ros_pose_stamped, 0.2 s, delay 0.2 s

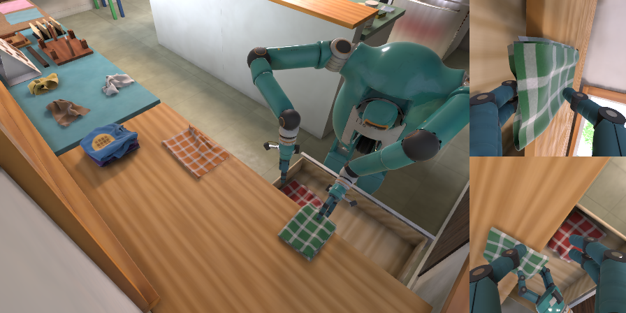R 457 -208 909, 16 13 -98, -89 -40 -20, 60, tips 0 -39 146, 12 38 147, -12 38 147. L 482 -18 795, 88 -10 -47, 46 -5 88, 45, tips 0 30 145, 12 -31 146, -12 -33 146. Base. Camera 1119 30 1761, -55 -39 -74, -57 82 0
right_pose: {position: {x: 0.4568, y: -0.2079, z: 0.9091}, orientation: {x: -0.837, y: 0.537, z: -0.035, w: 0.097}}
right_gripper: {position: 0.0596}
right_thumb: {thumb_x: 0.0000, thumb_y: -0.0391, thumb_z: 0.1458}
right_index: {index_x: 0.0115, index_y: 0.0376, index_z: 0.1468}
right_middle: {middle_x: -0.0115, middle_y: 0.0377, middle_z: 0.1471}
left_pose: {position: {x: 0.4816, y: -0.0178, z: 0.7948}, orientation: {x: 0.640, y: 0.569, z: 0.342, w: 0.386}}
left_gripper: {position: 0.0448}
left_thumb: {thumb_x: 0.0000, thumb_y: 0.0300, thumb_z: 0.1452}
left_index: {index_x: 0.0115, index_y: -0.0313, index_z: 0.1462}
left_middle: {middle_x: -0.0115, middle_y: -0.0326, middle_z: 0.1465}
base: {forward: 0.0000, left: 0.0000, turn_left: 0.000}

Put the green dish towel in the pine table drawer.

right_pose: {position: {x: 0.4569, y: -0.2079, z: 0.9088}, orientation: {x: -0.837, y: 0.537, z: -0.035, w: 0.097}}
right_gripper: {position: 0.0603}
right_thumb: {thumb_x: 0.0000, thumb_y: -0.0394, thumb_z: 0.1458}
right_index: {index_x: 0.0115, index_y: 0.0380, index_z: 0.1468}
right_middle: {middle_x: -0.0115, middle_y: 0.0381, middle_z: 0.1471}
left_pose: {position: {x: 0.4772, y: -0.0175, z: 0.7981}, orientation: {x: 0.642, y: 0.568, z: 0.344, w: 0.384}}
left_gripper: {position: 0.0257}
left_thumb: {thumb_x: 0.0000, thumb_y: 0.0220, thumb_z: 0.1439}
left_index: {index_x: 0.0115, index_y: -0.0244, index_z: 0.1456}
left_middle: {middle_x: -0.0115, middle_y: -0.0247, middle_z: 0.1450}
base: {forward: 0.0000, left: -0.0001, turn_left: 0.000}
